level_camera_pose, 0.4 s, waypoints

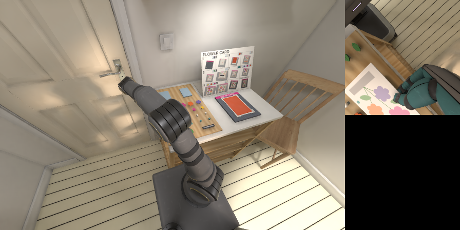R -79 483 441, 84 47 27, -45 88 -15, 0, tips 12 35 104, 15 43 105, 4 44 105. Base. Head -18 50. Camera 579, 0 77 64, 100 0 0
R480621360584547527455588485000t500500500i500500500m500500500 B500500500 E500500

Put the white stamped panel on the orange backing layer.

R480619360584547527456588485000t503518492i501487495m500494497 E501500
